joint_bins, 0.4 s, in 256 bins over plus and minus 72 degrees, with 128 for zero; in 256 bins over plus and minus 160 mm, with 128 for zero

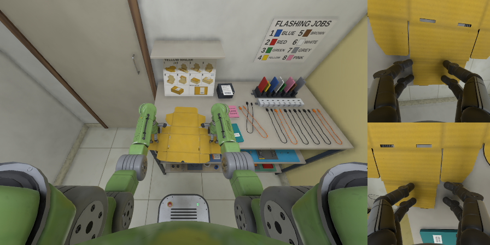R joints 0 2 51 34 37 -114 39, 517 -196 20, -11 -1 -99, 99 -1 -11, 59, tips 18 -36 146, 18 39 147, -18 39 147, -18 -36 147. L joints 0 5 40 46 41 -120 41, 518 194 20, -11 0 -99, -99 0 11, 60, tips 18 36 147, 18 -41 147, -18 -40 147, -18 36 147. Torso joints 817. Base. Head 0 56. Camera 103 -1 812, 56 0 -83, 0 -100 0

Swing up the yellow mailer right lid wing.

132 127 135 130 132 124 128 114 128 128 128 128 126 128 128 126 127 128 128 128 127 132 132 125 133 122 127 106 128 128 128 128 130 127 128 129 127 128 128 128 128 128 128 128 128 128
